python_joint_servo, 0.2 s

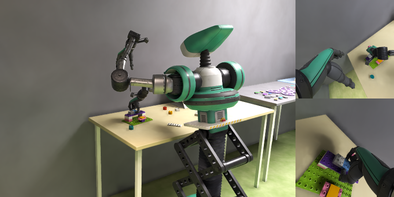R joints 70 -7 -66 56 21 -70 51, 623 123 801, 1 -3 -100, 99 14 1, 19, tips 16 23 106, 17 70 108, 7 45 63, -10 42 56, -22 42 51. L joints 98 60 -45 110 76 -105 41, 489 263 1164, 0 0 -100, -100 0 0, 96, tips 15 12 123, 21 -106 124, 4 -106 125, -13 -107 122, -28 -104 102. Torso joints 203. Base. Camera -1095 1210 1428, 79 -56 -25, -57 -82 2
right.servo_j([1.229, -0.123, -1.157, 0.982, 0.365, -1.226, 0.895])
right.gripper.move(0.019)
right.move_thumb(0.016, 0.023, 0.106)
right.move_index(0.017, 0.070, 0.108)
right.move_middle(0.007, 0.045, 0.063)
right.move_ring(-0.010, 0.042, 0.056)
right.move_little(-0.022, 0.042, 0.051)
left.servo_j([1.709, 1.048, -0.783, 1.925, 1.321, -1.840, 0.710])
left.gripper.move(0.096)
left.move_thumb(0.015, 0.012, 0.123)
left.move_index(0.021, -0.106, 0.124)
left.move_middle(0.004, -0.106, 0.125)
left.move_ring(-0.013, -0.107, 0.122)
left.move_little(-0.028, -0.104, 0.102)
torso.move(0.203)
base.move(0.000, 0.000, 0.000)

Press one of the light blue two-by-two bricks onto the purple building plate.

right.servo_j([1.285, -0.100, -1.198, 1.020, 0.436, -1.256, 0.918])
right.gripper.move(0.028)
right.move_thumb(0.014, 0.015, 0.107)
right.move_index(0.016, 0.078, 0.108)
right.move_middle(0.007, 0.044, 0.067)
right.move_ring(-0.010, 0.041, 0.058)
right.move_little(-0.022, 0.041, 0.052)
left.servo_j([1.707, 1.049, -0.783, 1.927, 1.321, -1.838, 0.710])
